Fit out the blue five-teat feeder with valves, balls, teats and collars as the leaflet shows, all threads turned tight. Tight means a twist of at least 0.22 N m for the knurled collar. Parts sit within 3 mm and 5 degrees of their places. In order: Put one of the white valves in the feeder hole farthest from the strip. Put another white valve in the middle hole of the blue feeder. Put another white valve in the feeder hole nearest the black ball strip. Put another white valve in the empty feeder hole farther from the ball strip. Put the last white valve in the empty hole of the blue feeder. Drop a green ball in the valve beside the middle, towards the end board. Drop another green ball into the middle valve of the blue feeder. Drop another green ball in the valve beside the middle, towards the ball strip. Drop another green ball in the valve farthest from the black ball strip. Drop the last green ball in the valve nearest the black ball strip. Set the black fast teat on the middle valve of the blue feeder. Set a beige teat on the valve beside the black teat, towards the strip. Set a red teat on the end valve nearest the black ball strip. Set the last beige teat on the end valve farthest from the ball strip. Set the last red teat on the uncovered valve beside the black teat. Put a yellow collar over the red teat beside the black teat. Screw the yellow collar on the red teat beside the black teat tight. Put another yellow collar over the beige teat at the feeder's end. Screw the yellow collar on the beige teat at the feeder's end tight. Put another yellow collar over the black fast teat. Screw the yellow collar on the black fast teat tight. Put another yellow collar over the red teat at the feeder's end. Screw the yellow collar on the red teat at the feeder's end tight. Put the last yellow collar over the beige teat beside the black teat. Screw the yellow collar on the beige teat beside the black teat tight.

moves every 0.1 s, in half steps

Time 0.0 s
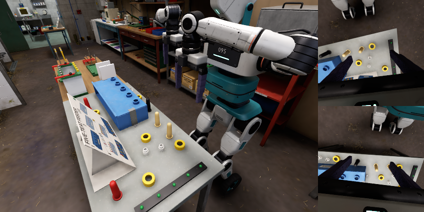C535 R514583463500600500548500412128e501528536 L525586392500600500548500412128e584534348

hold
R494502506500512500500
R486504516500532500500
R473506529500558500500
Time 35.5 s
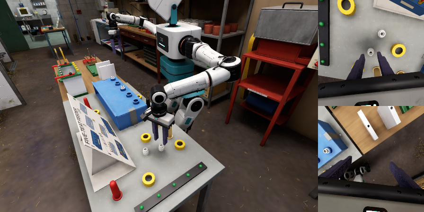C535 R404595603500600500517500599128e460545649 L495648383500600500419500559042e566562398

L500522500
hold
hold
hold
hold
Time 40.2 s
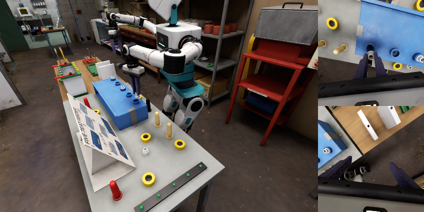C535 R404595603500600500517500599128e460545649 L459621456500600500419500559020e511555403

L484510475
L490516485
L496518493
L499520498
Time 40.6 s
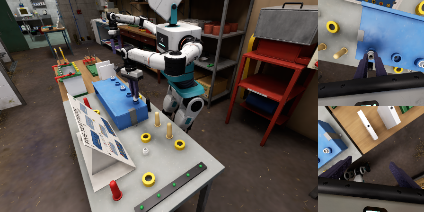C535 R404595603500600500517500599128e460545649 L457624453500600500419500559020e512556402

L500520500
L498520501
L498520501
L500518500
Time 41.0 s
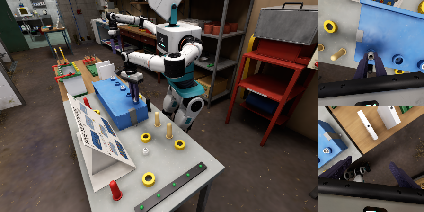C535 R404595603500600500517500599128e460545649 L457629453500600500419500559020e512558402

L500510500
L500504500
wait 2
L500502500500500500511
hold
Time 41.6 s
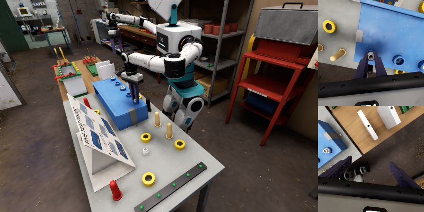C535 R404595603500600500517500599128e460545649 L457630453500600500419500559020e512559402

hold
hold
hold
hold
L500474500
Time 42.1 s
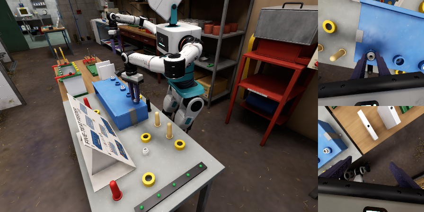C535 R404595603500600500517500599128e460545649 L457629453500600500419500559031e512559402

L498452508500502500511
L487454544497518502500e462470522
L476470584493534507500
L470482609491544508500
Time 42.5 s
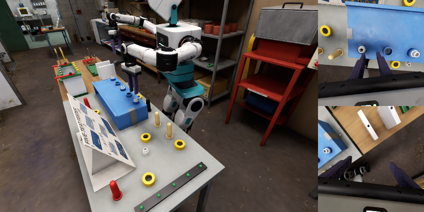C535 R404595603500600500517500599128e460545649 L453621466496600496431500572042e504554407

L467490619492548510500
L466494621493550512500
L466496621494550513500
L464498622496550512500
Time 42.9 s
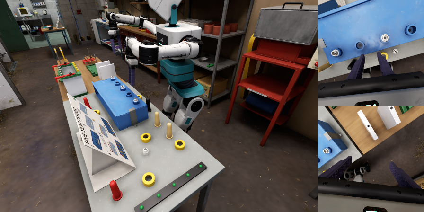C535 R404595603500600500517500599128e460545649 L446619492486599494462501593042e485551424

L466504621497550514500e442494587
L468522610498552515500e456500576
L471540597500552514500e466520562
L477570579501534509500e472540553
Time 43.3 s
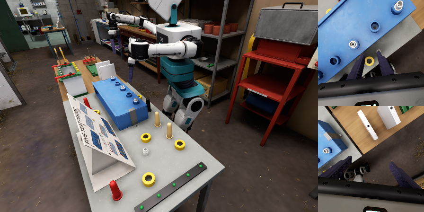C535 R404595603500600500517500599128e460545649 L439626516476597499499501600042e474552442

L484596560502514506500
L490600537
L495590515503500501500
L498570501
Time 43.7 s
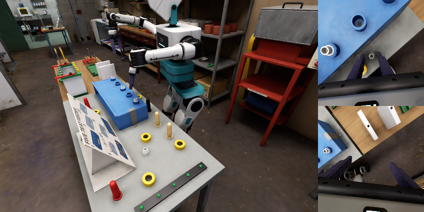C535 R404595603500600500517500599128e460545649 L438646523475597500502501600042e470564451

L502548499
L502524499
hold
hold
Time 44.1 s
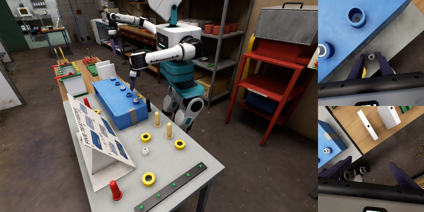C535 R404595603500600500517500599128e460545649 L438650523474597500502500600042e470567451

hold
L500514500
L502526499
L502528499
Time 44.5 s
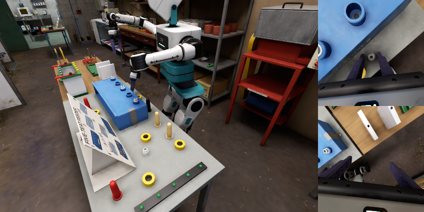C535 R404595603500600500517500599128e460546649 L438654522474597501502500600042e470569451

L500522500
hold
L500504500
hold
L500500500500500500473
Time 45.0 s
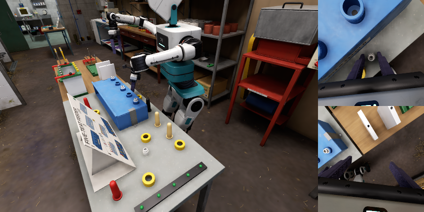C535 R404595603500600500517500599128e460546649 L438656522474597501502500600042e470571451

L500500500
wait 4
L500500500500500500494
hold
hold
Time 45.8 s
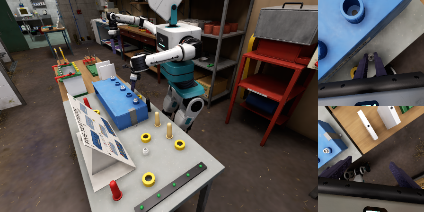C535 R404595603500600500517500599128e460546649 L438656522474597501502500600020e470571451

L500478500
L500450500
L496422498
L491404496
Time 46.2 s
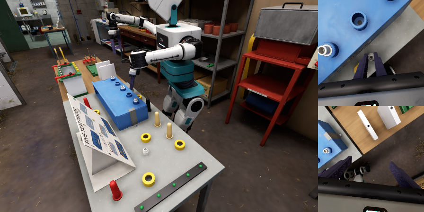C535 R404595603500600500517500599128e460546649 L437643522474597501502500600020e470565450

L483394492
L474396488499504498500
L467418490500522500500
L465444489500540500500
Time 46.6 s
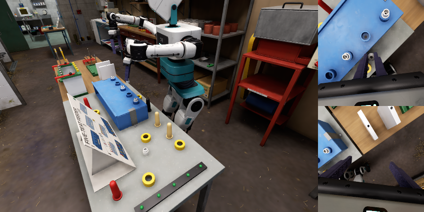C535 R404595603500600500517500599128e460546649 L431624520475597504513500599020e472555447

L455460486500548500500
L452466483500550500500
L454476484501546502500
L462488489501536502500
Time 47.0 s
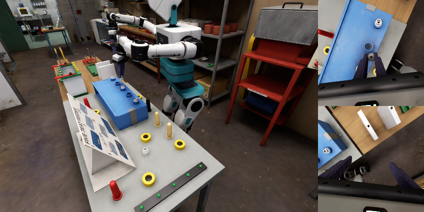C535 R404595603500600500517500599128e460546649 L422617517477597512546499589020e473554443

L476508492498520501500
L488522496498508501500e498506501
L494518499e500500500
hold
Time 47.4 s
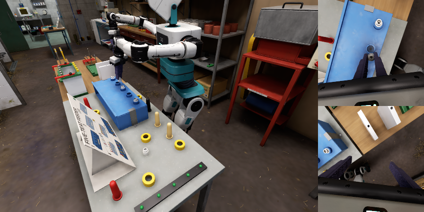C535 R404595603500600500517500599128e460545649 L419620516478597513552500586020e473555443

hold
hold
L483500511
L468504520
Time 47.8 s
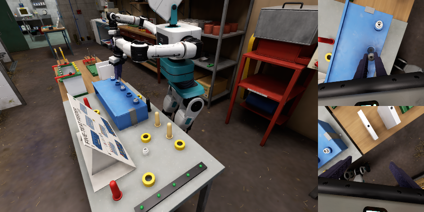C535 R404595602500600500517500599128e460545649 L417620517478597513552500586020e473555444

L470510519
L480514513
L489516505
L497520502
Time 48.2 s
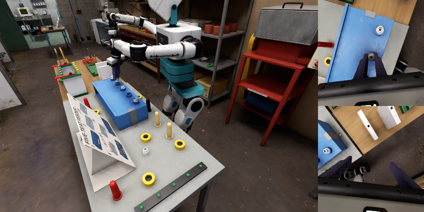C535 R404595603500600500517500599128e460545649 L413623520478597513552500586020e471557449

L498522501
L500524500
L500522500
L500518500
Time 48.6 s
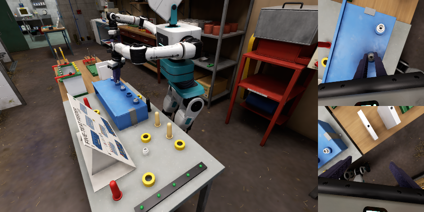C535 R404595603500600500517500599128e460545649 L413628520478597513552500586020e470559449

L500510500
hold
hold
L502502499500500500511
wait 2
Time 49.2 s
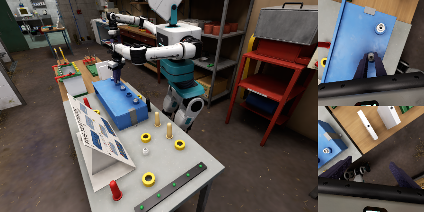C535 R404595603500600500517500599128e460545649 L413629520477597513552500586020e471560449

L500502500
hold
hold
hold
hold
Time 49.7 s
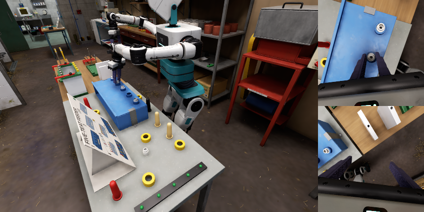C535 R404595603500600500517500599128e460545649 L413629520478597513552500586031e471560449

L500474500
L502448492500498500511
L516444459499488498500
L533458422498478497500
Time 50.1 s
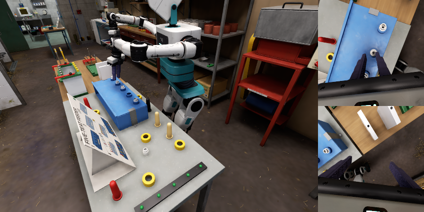C535 R404595603500600500517500599128e460545649 L415620514478597511546500589031e472555446

L543484397498470494500
L547504384498466494500
L551514380497464492500
L553516378497464492500
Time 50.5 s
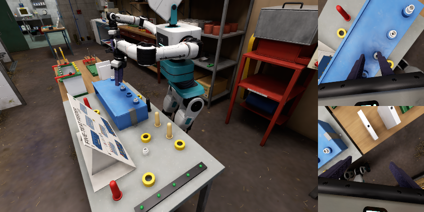C535 R404595603500600500517500599128e460545649 L426620489479598505522500597042e482554427

L553518378497464492500
L553518378499464491500
L552516381499464491500
L552514381499464491500e582502438
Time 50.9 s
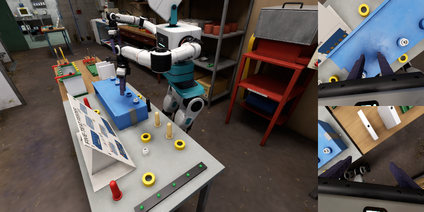C535 R404595603500600500517500599128e460545649 L437623463484599499495500600042e498555411

L552514381500464493500e586504445
L552516381500464493500e587504454
L552516381500464493500
L551512382500464493500
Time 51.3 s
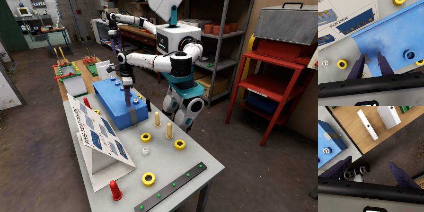C535 R404595603500600500517500599128e460546649 L449626436489599497468499595042e518557400

L551512382500464493500
L553514383503466493500
L552514381503466493500e572504487
L551516382501464494500e566502491
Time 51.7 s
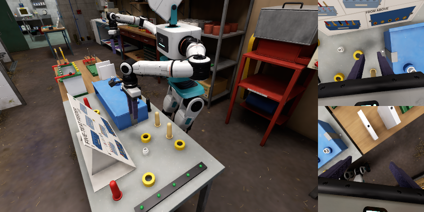C535 R404595603500600500517500599128e460546649 L460629410495600497444499583042e535559396

L552516384501464494500e554502496
L552518384503464493500
L548528389504462495500
L544544401504464495500
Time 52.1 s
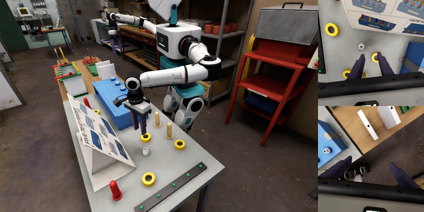C535 R404595603500600500517500599128e460545649 L471635386499600500423499564042e545560395

L531564430501478497500
L516576459
L507566481
L501546494
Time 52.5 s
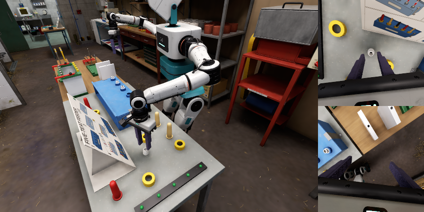C535 R404595603500600500517500599128e460545649 L475649378500600500419500559042e546564395

L498522501
hold
hold
hold
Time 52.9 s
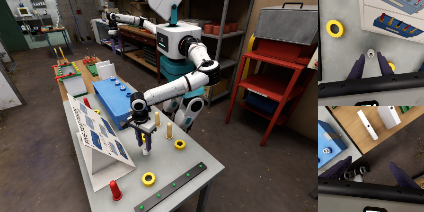C535 R404595603500600500517500599128e460545649 L475651378500600500419500559042e545564395

L500514500
L501528502
L503530501
L502522499
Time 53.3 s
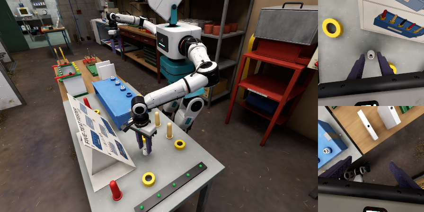C535 R404595603500600500517500599128e460545649 L475656378500600500419500559042e544565395

L500512500
hold
hold
L500500500500500500474
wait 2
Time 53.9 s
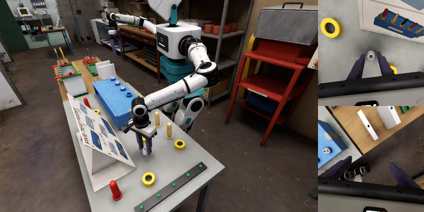C535 R404595603500600500517500599128e460545649 L475657378500600500419500559042e544566395

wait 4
L500500500500500500494
hold
hold
L500478500
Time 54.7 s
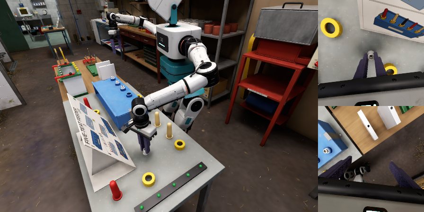C535 R404595603500600500517500599128e460545649 L475657378500600500419500559020e544566395

L499450503
L491422513
L481408526
L466410550e483476499
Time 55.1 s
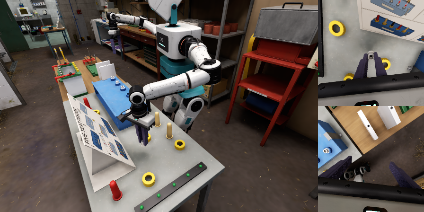C535 R404595603500600500517500599128e460545649 L473642381500600500419500559020e546563395

Re503494501 L453424571e464476499
L441446585
L438464592
L438472596
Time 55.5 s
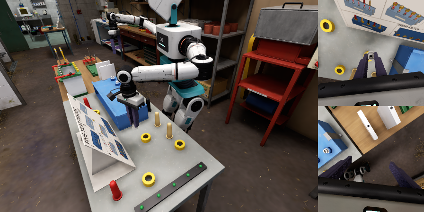C535 R404595603500600500517500599128e461544649 L461629398500600499419501559020e536559396

L442474599
L449474606
L456474609e438480518
L467474611
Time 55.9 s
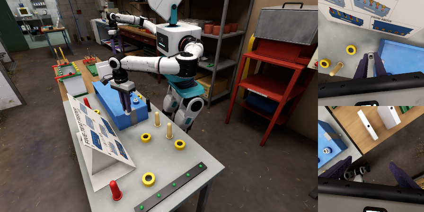C535 R404595603500600500517500599128e461545649 L450623421500600499419500559020e521556399

L477474612
L483474615
L489476616
L496476616
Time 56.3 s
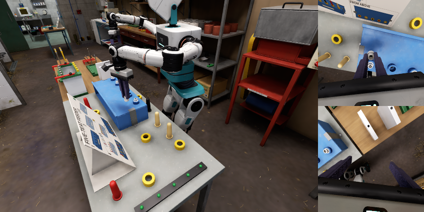C535 R404595603500600500517500599128e461545649 L445617446500600499419500559020e508552405

L502478615
L502478615
L502482610e441478549
L501506592
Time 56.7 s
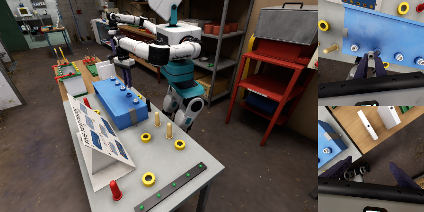C535 R404595603500600500517500599128e461545649 L446613471500600499419501559020e495548415

L501532565
L502540532
L499534510
L499520503
